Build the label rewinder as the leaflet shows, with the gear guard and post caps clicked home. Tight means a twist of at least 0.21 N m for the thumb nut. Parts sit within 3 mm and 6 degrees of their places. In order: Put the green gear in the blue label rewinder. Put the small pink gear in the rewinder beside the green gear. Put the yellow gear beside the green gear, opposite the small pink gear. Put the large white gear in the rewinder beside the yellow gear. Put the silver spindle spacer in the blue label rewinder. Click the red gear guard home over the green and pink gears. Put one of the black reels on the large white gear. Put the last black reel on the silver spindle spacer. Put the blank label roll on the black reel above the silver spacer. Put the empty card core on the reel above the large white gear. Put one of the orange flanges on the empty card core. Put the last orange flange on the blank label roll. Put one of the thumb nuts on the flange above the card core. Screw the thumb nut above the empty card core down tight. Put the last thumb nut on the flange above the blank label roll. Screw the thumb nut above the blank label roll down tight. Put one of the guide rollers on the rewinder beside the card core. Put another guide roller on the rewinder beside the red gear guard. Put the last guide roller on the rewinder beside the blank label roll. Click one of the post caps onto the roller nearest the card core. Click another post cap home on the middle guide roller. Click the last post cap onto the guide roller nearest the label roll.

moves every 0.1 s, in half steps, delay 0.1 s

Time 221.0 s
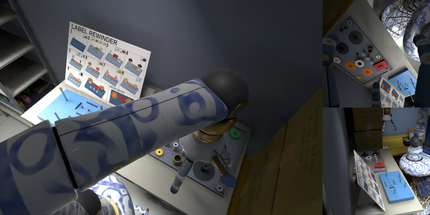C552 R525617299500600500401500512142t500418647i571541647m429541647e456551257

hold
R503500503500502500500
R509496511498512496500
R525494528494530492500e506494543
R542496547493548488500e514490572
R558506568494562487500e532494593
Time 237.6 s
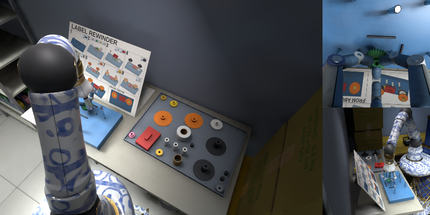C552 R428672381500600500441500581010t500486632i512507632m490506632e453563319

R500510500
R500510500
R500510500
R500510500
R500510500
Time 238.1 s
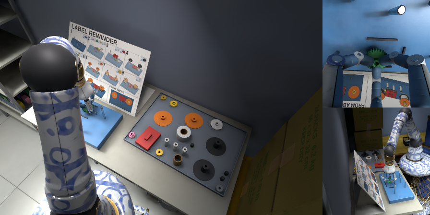C552 R428674381500600500441500581010t500486632i512507632m490506632e453564320

R500510500
R500510500
R500510500
R500510500
R501510502
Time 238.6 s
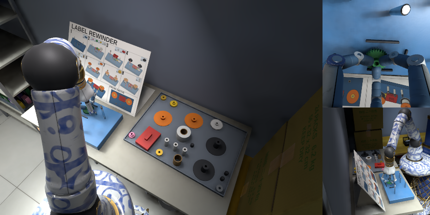C552 R428677381500600500441500581010t500486632i512507632m490506632e453565322

R501510502
R500508500i482491485m516494489
R500506500
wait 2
R501502502t500506496i490495494m508497495
R501500502t500499500i499500500m501500500
Ri501500500m499500500
Rt500498500i501501500m498501500
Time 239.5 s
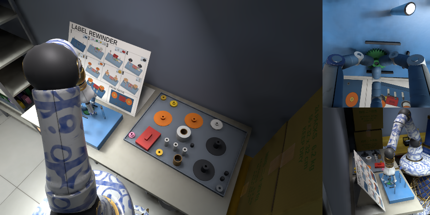C552 R428678381500600500441500581011t500485632i512507632m490506632e453565322

Rt500498500i502501500m498501500
Rt500497500i502502500m498502500
Rt500496500i504503500m494504500
Ri505503500m493504500
Ri505503501
R499498498m498501501
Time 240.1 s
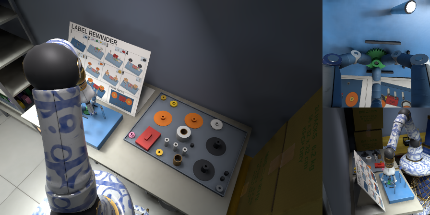C552 R428679381500600500441500581023t500481632i517510632m484510632e453566322

R499490498t500499501
R500476500t500500501i501500501
R504450498i498499500
R511426495500502500500t500498500i500499500m499500500
R528416485500508500500t500498500
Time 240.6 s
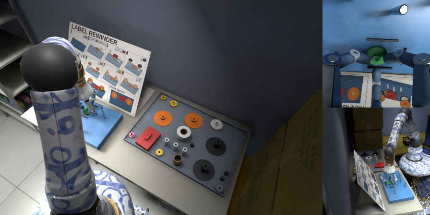C552 R428671381500600500441500581026t500480633i519511633m483510633e454562317

R548418475500512500500
R567434464500518500500
R582452457500524500500
R591472453498530501500
R595486452498532501500
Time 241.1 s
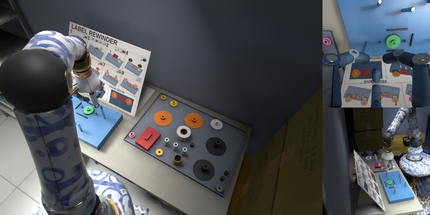C552 R444654373500600501454499589028t500478633i519511633m482511633e458554299

R597502453497532499500
R595516454497530499500
R588538457499528498500
R579556461499524498500
R562574468499516498500
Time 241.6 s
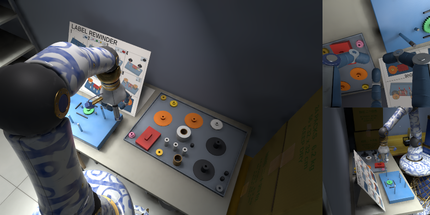C552 R469659361500600501480499598028t500478633i519511633m482511633e461552293

R545584478499510498500
R527582486499506498500
R515570494
R505550498502502499500
R502532499
